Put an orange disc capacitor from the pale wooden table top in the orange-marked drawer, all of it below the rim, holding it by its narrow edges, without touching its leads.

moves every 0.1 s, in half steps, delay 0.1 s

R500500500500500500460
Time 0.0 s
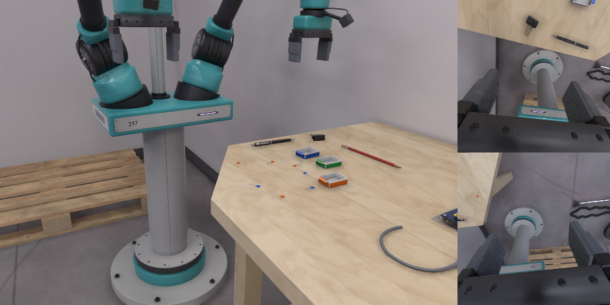C521 R457515416499600500414499449094 L552520492500600500414500449094

R506504498500498500460
R514510495499494498460
R530520490499486498460
R548532483498476497460
R567544479499468496460
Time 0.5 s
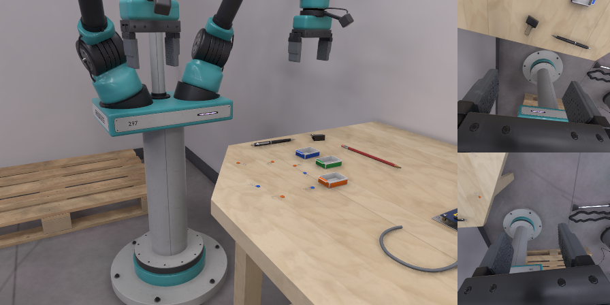C521 R463519414501600499420500440057 L552520492500600500414500449094

R574548475498464494463
R580554473497462492500
R583554474495460494500
R583554474495460494500
R583556474497460492500
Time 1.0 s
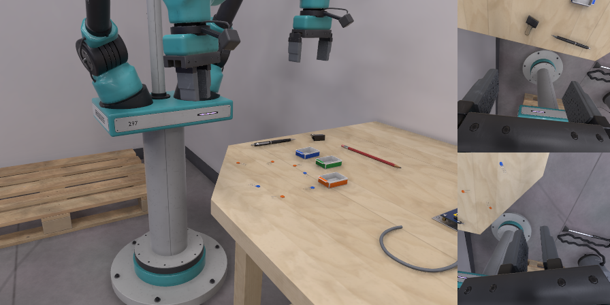C521 R485533406507600498447502415020 L552520492500600500414500449094

R580554473498460494500
R582554472498460494500
R582556472497460492500
R579556475495460494500
R577558476495460494500
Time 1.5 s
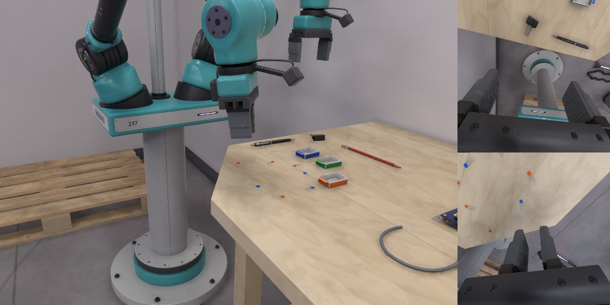C521 R507548399513599500483502402020 L552520492500600500414500449094

R571556478497462492500
R555548483498470494500
R540540487498476497500
R528530491498482497500
R516522495498490497500
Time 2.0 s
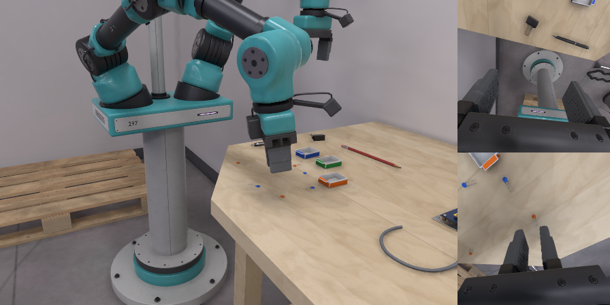C521 R521561394516599502510500401020 L552520492500600500414500449094

R506512498499494498500
hold
hold
R502500499
R506506501
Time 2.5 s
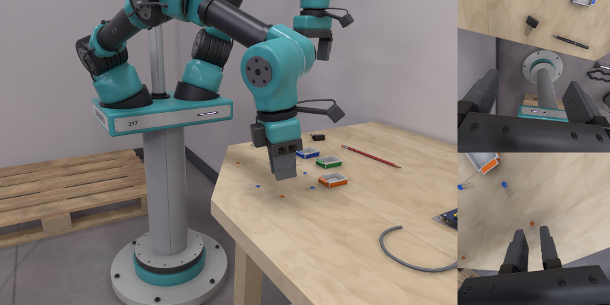C521 R522562394517599502513500401020 L552520492500600500414500449094

R510514503500502500500
R515526506
R520534507500502500500
R516536505500504500500
R510534503
